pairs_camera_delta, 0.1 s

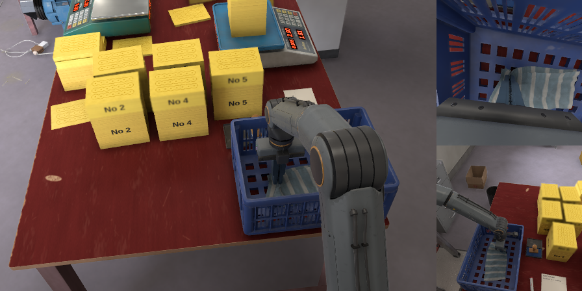R 177 100 1326, 4 67 74, 99 -11 4, 3. Camera 1082, -5 -67 -74

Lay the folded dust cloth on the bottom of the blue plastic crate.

position x=-2 y=+2 z=+1 rotation rx=-0.1 ry=+0.0 rz=-0.1 grip=+11
